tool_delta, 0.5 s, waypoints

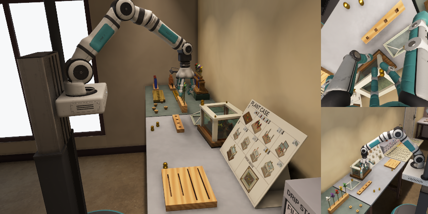R 132 372 1404, 0 100 0, 100 0 -2, 27, tips 0 -20 146, 110 -36 131, 13 18 146, -13 18 146, -112 -36 129. Base. Camera 1430, -1 31 95, 100 5 0

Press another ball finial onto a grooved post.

R545358626501500500501t500498500i502499498m500500500r500500500l499500500 B500500500
